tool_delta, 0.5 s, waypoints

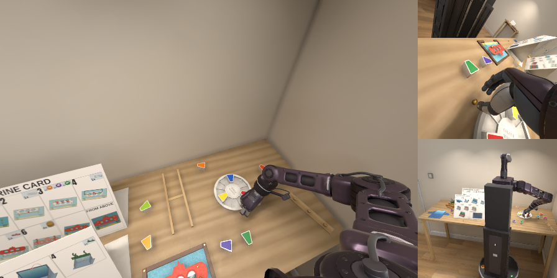R 168 671 233, 1 100 -2, -82 -1 -58, 22, tips 13 22 104, 20 56 106, 5 56 105, -8 34 55, -18 33 50. Base. Camera 724, 0 72 70, 100 0 0

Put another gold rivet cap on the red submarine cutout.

R496483516500500498499t500500500i500500500m500501500r500500499l500500500 B500500500
